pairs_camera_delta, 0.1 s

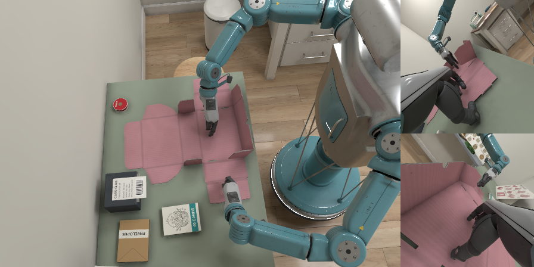R 35 -35 1278, -11 47 88, 11 88 -46, 53, tips 13 -1 124, 14 90 125, 6 44 73. L 96 217 1162, -12 24 96, 12 97 -22, 22, tips 18 -21 108, 17 -73 107, 6 -44 74. Base. Camera 1143, -4 -45 -89

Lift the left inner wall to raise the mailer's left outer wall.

R: position x=+2 y=+5 z=+15 rotation rx=+0.6 ry=+0.5 rz=-0.5 grip=-4 thumb thumb_x=+2 thumb_y=+5 thumb_z=+1 index index_x=+1 index_y=+0 index_z=+0 middle middle_x=+0 middle_y=+0 middle_z=+0 | L: position x=-1 y=-8 z=-6 rotation rx=+9.9 ry=-0.9 rz=+0.6 grip=-2 thumb thumb_x=-2 thumb_y=-2 thumb_z=-2 index index_x=+0 index_y=-1 index_z=+0 middle middle_x=+0 middle_y=+0 middle_z=+1
